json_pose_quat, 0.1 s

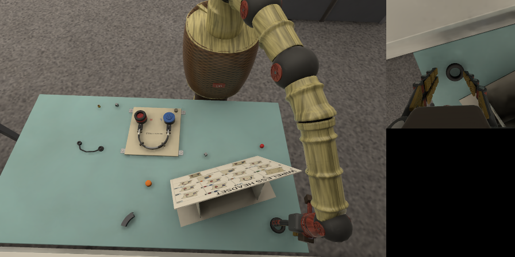R 820 247 46, 0 0 -100, -22 -98 1, 70. Base. Camera 851 -122 887, -47 1 -88, -3 100 2
{"arm": {"position": [0.820, 0.247, 0.046], "rotation": [0.002, 0.994, -0.110, -0.002], "gripper": 0.070}, "base": [0.000, 0.000, 0.000]}

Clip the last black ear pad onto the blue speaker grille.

{"arm": {"position": [0.817, 0.241, 0.042], "rotation": [0.003, 0.984, -0.180, -0.003]}}
